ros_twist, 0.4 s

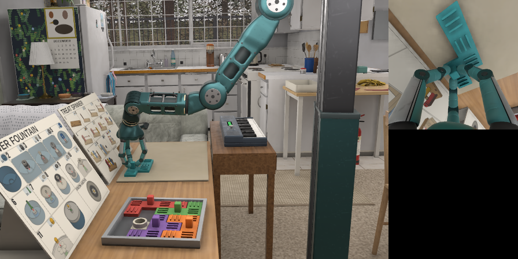R 577 30 841, 0 0 -100, -67 74 0, 19, tips 0 -15 153, 16 9 153, -17 10 152. Base. Camera 57 1227 1264, 22 -95 -23, -97 -22 -2

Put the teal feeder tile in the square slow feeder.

twist: {linear: {x: 0.001, y: 0.001, z: 0.038}, angular: {x: 0.00, y: 0.00, z: 0.00}}
gripper: {position: 0.003}
thumb: {thumb_x: 0.000, thumb_y: 0.008, thumb_z: -0.003}
index: {index_x: -0.011, index_y: -0.007, index_z: -0.006}
middle: {middle_x: 0.011, middle_y: -0.006, middle_z: -0.006}
cmd_vel: {linear: {x: 0.000, y: 0.000}, angular: {z: 0.000}}
